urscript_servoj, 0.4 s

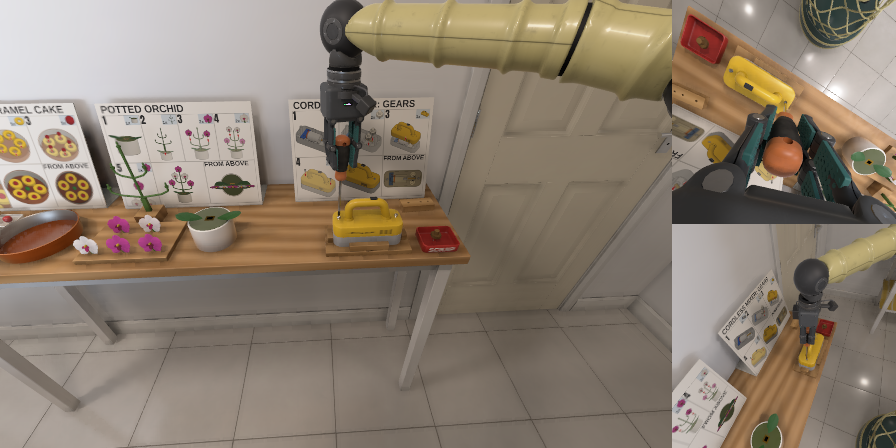R joints 121 17 78 88 -60 -89 -139, 721 93 244, 0 1 -100, -45 89 1, 30. Torso joints 504. Camera 136 13 515, 78 12 -61, 16 -99 0
servoj([2.1153, 0.3003, 1.3691, 1.5286, -1.0430, -1.5590, -2.4327])
rq_move(186)
set_torso([0.504])

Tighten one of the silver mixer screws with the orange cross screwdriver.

servoj([2.1562, 0.2925, 1.2989, 1.5417, -1.0003, -1.5015, -1.9601])
rq_move(206)
